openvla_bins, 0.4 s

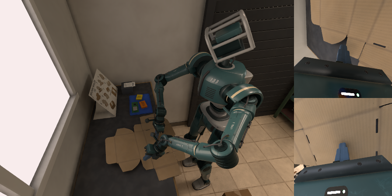R 67 283 1095, -13 90 41, -27 -43 86, 0. L -10 368 917, -57 66 49, 81 32 50, 0. Base. Camera 944, -6 -77 -64

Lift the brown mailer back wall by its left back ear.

127 128 128 131 140 114 0 117 140 120 141 151 103 0 128 128 128
